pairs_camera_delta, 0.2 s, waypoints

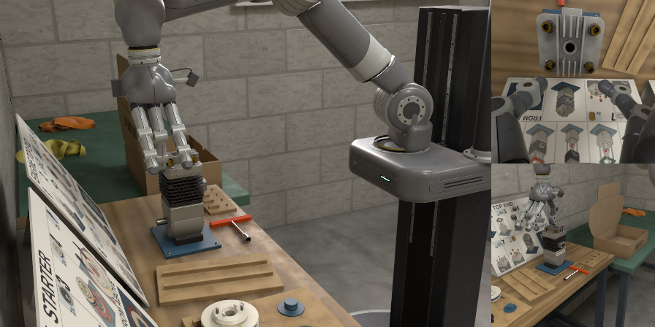R -179 -18 1030, 4 95 31, 39 27 -88, 74, tips 0 -49 176, 30 125 157, 0 48 178, -30 124 157. Base. Camera 1364, -2 -94 -33

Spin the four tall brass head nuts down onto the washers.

position x=+28 y=-3 z=+1 rotation rx=+0.0 ry=-0.1 rz=+0.6 grip=-1 thumb thumb_x=+0 thumb_y=+0 thumb_z=+0 index index_x=+0 index_y=+0 index_z=+0 middle middle_x=+0 middle_y=-1 middle_z=+0
